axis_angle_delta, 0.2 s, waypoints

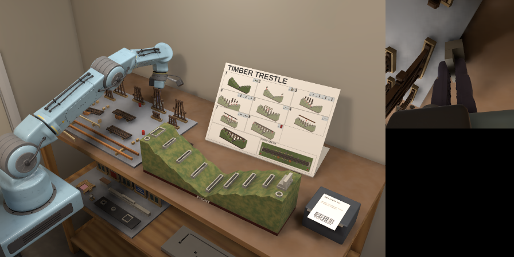R 717 27 38, -27 -9 -96, 76 59 -27, 7. Base. Camera -320 -1016 851, 64 53 -55, 63 -78 -2

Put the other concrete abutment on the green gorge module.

position: 0.0 0.0 0.6; gripper: 0.0
base: 0.0 0.0 0.0
